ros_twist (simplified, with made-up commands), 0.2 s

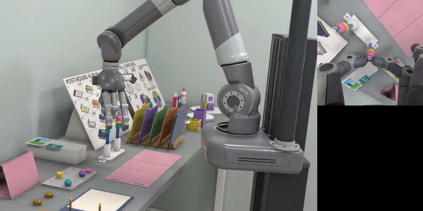R 493 -170 158, 0 0 -100, -40 92 0, 10, tips 0 -19 158, 30 101 173, 0 14 160, -30 100 173. Camera 354 1580 580, -2 -98 -21, -100 1 7

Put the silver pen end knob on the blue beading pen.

twist: {linear: {x: 0.002, y: 0.000, z: -0.012}, angular: {x: 0.00, y: 0.00, z: 0.00}}
gripper: {position: 0.000}
thumb: {thumb_x: 0.000, thumb_y: 0.000, thumb_z: 0.000}
index: {index_x: 0.000, index_y: 0.000, index_z: 0.000}
middle: {middle_x: 0.000, middle_y: 0.000, middle_z: 0.000}
ring: {ring_x: 0.000, ring_y: 0.000, ring_z: 0.000}
